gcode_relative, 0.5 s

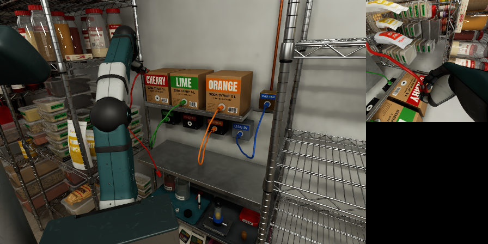R 584 -147 1395, 40 -64 -65, 85 52 1, 15, tips 14 33 124, 24 62 125, 7 63 125. Base. Camera -401 -65 1513, 90 -24 -37, -28 -96 -4

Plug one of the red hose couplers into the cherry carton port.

G91 G1 X73.2 Y28.8 Z-74.7 A-0.9 B1.3 C4.7 S0.7
